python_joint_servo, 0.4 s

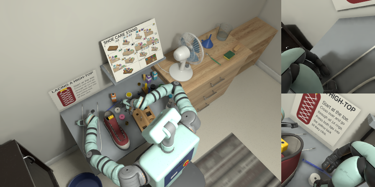R joints 70 50 -55 127 70 -103 124, 496 -60 201, 11 26 -96, 99 -3 10, 24, tips 13 21 105, 18 57 105, 4 58 106. L joints 64 26 -56 55 43 -82 132, 696 191 -3, 24 -17 -96, -58 -82 0, 5, tips 15 -27 90, 15 -53 91, 5 -37 62. Torso joints 233. Base. Camera -96 376 1505, 39 -39 -83, -68 -74 3
right.servo_j([1.214, 0.871, -0.966, 2.223, 1.230, -1.802, 2.159])
right.gripper.move(0.024)
right.move_thumb(0.013, 0.021, 0.105)
right.move_index(0.018, 0.057, 0.105)
right.move_middle(0.004, 0.058, 0.106)
left.servo_j([1.113, 0.459, -0.970, 0.963, 0.756, -1.432, 2.306])
left.gripper.move(0.005)
left.move_thumb(0.015, -0.027, 0.090)
left.move_index(0.015, -0.053, 0.091)
left.move_middle(0.005, -0.037, 0.062)
torso.move(0.233)
base.move(0.000, 0.000, 0.000)

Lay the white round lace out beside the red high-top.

right.servo_j([1.217, 0.869, -0.966, 2.219, 1.236, -1.803, 2.157])
right.move_middle(0.004, 0.059, 0.105)
left.servo_j([1.113, 0.458, -0.972, 0.958, 0.754, -1.423, 2.301])
left.gripper.move(0.001)
left.move_thumb(0.015, -0.030, 0.091)
left.move_index(0.015, -0.048, 0.092)
left.move_middle(0.005, -0.037, 0.063)
